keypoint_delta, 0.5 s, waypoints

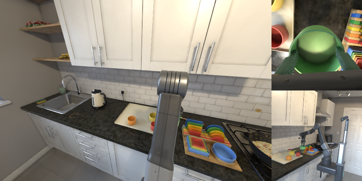R 308 524 595, 0 100 1, 99 1 -11, 79. Base. Camera 691, 0 40 91, 100 0 0

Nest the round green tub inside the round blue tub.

R631503418500501509505499487 B500500500
